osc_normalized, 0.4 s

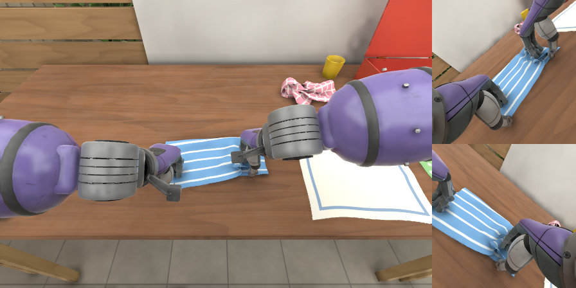R 480 -81 18, -7 -1 -100, 98 17 -7, 27, tips 15 26 125, 21 67 126, 4 68 125, -12 68 121. L 439 100 16, 1 0 -100, -98 21 -1, 26, tips 15 -26 124, 21 -67 125, 4 -67 125, -13 -68 122. Base. Head 0 49. Camera 190 0 429, 66 0 -75, 0 -100 0

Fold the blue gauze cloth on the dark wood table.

[-0.009, 0.000, -0.004, 0.001, -0.016, 0.000, 0.51, 0.000, 0.026, 0.001, 0.000, -0.014, -0.001, 0.000, -0.015, 0.002, 0.000, -0.015, 0.000, 0.000, 0.000, 0.000, 0.000, 0.000, 0.000, 0.53, -0.001, -0.016, 0.000, 0.000, 0.022, -0.001, 0.000, 0.026, -0.004, 0.000, 0.022, 0.000, 0.000, 0.000, 0.000, 0.000, 0.000]
